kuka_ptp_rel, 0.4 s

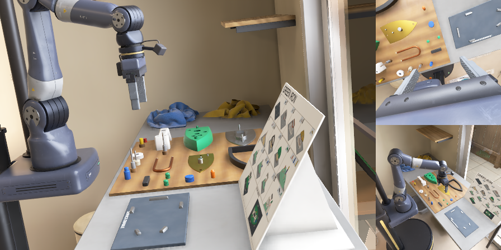R joints 29 13 90 0 77 -26, 388 -182 1053, 0 0 -100, -5 -100 0, 101. Torso joints 467. Base. Camera 591 -1496 1269, -6 97 -22, 99 3 -12

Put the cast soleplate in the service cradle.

PTP_REL {A1 -12.28, A2 2.81, A3 -3.26, A4 0.04, A5 0.52, A6 27.17}
GRIP(53.7)
SET_base({forward 0.0, left 0.3, turn_left 0.01})
